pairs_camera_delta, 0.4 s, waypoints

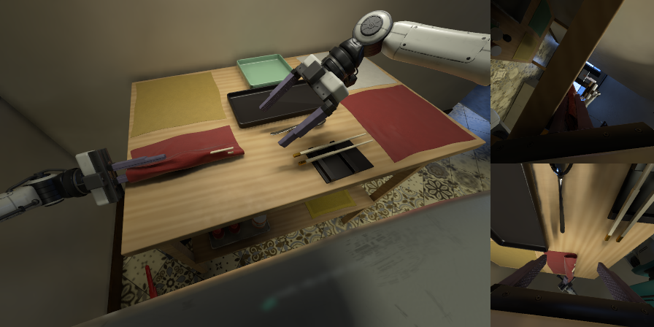R 75 -105 492, -68 58 46, 29 78 -55, 126. L -213 -2 482, 95 -25 18, -19 -94 -26, 15. Base. Head -17 54. Camera 422, 0 -58 -81

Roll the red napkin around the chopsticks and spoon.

R: position x=+0 y=+0 z=+0 | L: position x=-2 y=-1 z=+5 rotation rx=-15.1 ry=+3.8 rz=-2.8 grip=-3 | base forward=+0 left=+0 turn_left=+0.0
